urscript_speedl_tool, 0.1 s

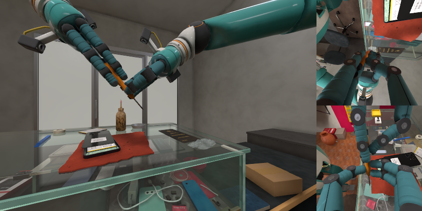R -68 -25 217, -71 65 -27, -38 -3 93, 5, tips 0 -14 130, 12 9 131, -12 9 130. L -92 -62 217, 65 76 11, -29 11 95, 0, tips 0 -1 140, 12 -18 157, -12 -11 156. Base. Head -22 0. Camera 112, 0 0 100, 100 0 0

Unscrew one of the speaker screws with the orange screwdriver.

speedl(in_tool([0.000, 0.000, 0.000, 0.00, 0.00, 0.00]), a=5) # right
rq_move(255) # right
set_thumb([0.000, -0.050, 0.030]) # right
set_index([0.000, 0.038, 0.023]) # right
set_middle([0.000, 0.040, 0.030]) # right
speedl(in_tool([0.000, 0.000, 0.000, 0.00, 0.00, 0.00]), a=5) # left
rq_move(255) # left
set_thumb([0.000, 0.000, 0.000]) # left
set_index([0.000, 0.000, 0.000]) # left
set_middle([0.000, 0.000, 0.000]) # left
set_base([0.000, 0.000, 0.00])
set_head([0.00, 0.00])
